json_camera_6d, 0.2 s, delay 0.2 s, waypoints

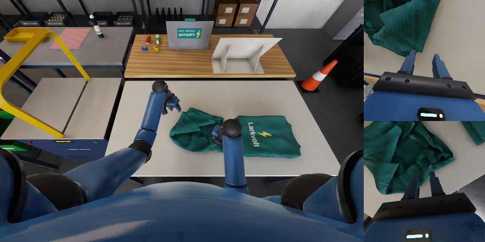R 195 96 762, 0 30 95, 81 55 -17, 30. L -41 -75 870, 29 39 87, -91 -18 38, 45. Base. Head 0 60. Camera 845, 0 -50 -87
{"right": {"position": [0.195, 0.096, 0.762], "rotation": [0.581, -0.775, 0.250, 0.814, 0.555, -0.173], "gripper": 0.030}, "left": {"position": [-0.041, -0.075, 0.870], "rotation": [-0.302, 0.905, -0.301, -0.907, -0.176, 0.383], "gripper": 0.045}, "base": [0.000, 0.000, 0.000], "head": [0.002, 1.046]}

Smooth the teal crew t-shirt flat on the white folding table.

{"right": {"position": [0.206, 0.103, 0.767], "rotation": [0.535, -0.800, 0.270, 0.845, 0.507, -0.173], "gripper": 0.030}, "left": {"position": [-0.041, -0.075, 0.881], "rotation": [-0.269, 0.919, -0.288, -0.873, -0.107, 0.476], "gripper": 0.045}, "base": [0.000, 0.000, 0.000], "head": [0.002, 1.046]}
